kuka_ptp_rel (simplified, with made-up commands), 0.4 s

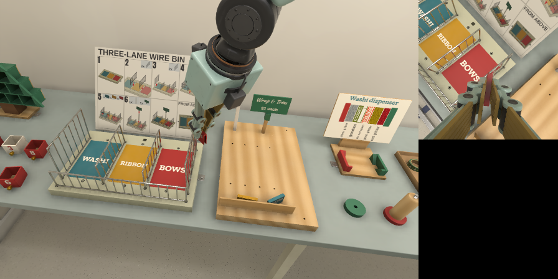R joints -14 28 119 -23 14 36, 767 152 188, 35 -1 -94, -1 -100 0, 8. Torso joints 143. Camera 373 439 603, 57 -46 -68, -59 -80 6

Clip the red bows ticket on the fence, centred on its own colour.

PTP_REL {A1 -0.45, A2 -0.56, A3 -0.01, A4 25.93, A5 -0.88, A6 -38.05}
GRIP(0.0)
